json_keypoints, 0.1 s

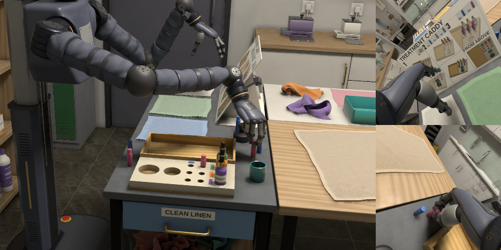R 730 -226 58, 5 -5 -100, 66 -75 7, 5, tips 15 36 124, 24 55 126, 7 57 126, -9 40 59, -21 40 54. L 531 302 200, 0 0 -100, -100 0 0, 96, tips 15 12 123, 21 -106 124, 4 -106 125, -13 -107 122, -28 -104 102. Base. Camera 656 -1675 689, -9 92 -38, 99 11 4
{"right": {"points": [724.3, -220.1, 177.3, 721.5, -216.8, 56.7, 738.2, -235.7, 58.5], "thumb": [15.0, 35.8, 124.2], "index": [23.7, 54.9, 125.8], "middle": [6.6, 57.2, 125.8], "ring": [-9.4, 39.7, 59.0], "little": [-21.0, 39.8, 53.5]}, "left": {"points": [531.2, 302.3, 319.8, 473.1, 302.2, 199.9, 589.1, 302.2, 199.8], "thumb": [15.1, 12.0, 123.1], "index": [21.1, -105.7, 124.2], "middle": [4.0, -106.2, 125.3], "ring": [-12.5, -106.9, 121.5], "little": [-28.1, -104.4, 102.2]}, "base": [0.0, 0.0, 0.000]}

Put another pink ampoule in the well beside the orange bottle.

{"right": {"points": [724.6, -220.1, 190.7, 723.6, -218.8, 70.3, 736.9, -233.7, 71.7], "thumb": [15.9, 47.2, 120.6], "index": [22.6, 49.0, 123.3], "middle": [6.1, 50.1, 122.7], "ring": [-9.5, 40.7, 57.5], "little": [-20.8, 40.3, 52.5]}, "left": {"points": [531.2, 302.1, 320.1, 473.2, 302.0, 200.1, 589.2, 302.0, 200.1]}}
